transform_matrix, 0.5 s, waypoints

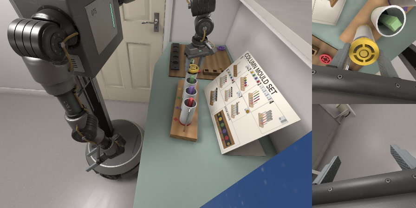R 16 -327 587, -71 -60 -37, -47 79 -39, 110. L 524 77 1045, 0 1 -100, -87 -49 0, 59. Base. Camera 447 -599 1487, -11 66 -74, 98 18 2
right matrix: -0.522 -0.471 -0.712 0.016 0.103 0.794 -0.600 -0.327 0.847 -0.386 -0.366 0.587; gripper: 0.110
left matrix: 0.488 -0.873 0.001 0.524 -0.873 -0.488 0.006 0.077 -0.004 -0.004 -1.000 1.045; gripper: 0.059
base: 0.000 0.000 0.000

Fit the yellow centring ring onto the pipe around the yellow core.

right matrix: -0.522 -0.470 -0.712 0.016 0.103 0.794 -0.600 -0.326 0.847 -0.386 -0.366 0.587
left matrix: 0.487 -0.873 0.002 0.524 -0.873 -0.487 0.006 0.077 -0.004 -0.004 -1.000 1.032; gripper: 0.052
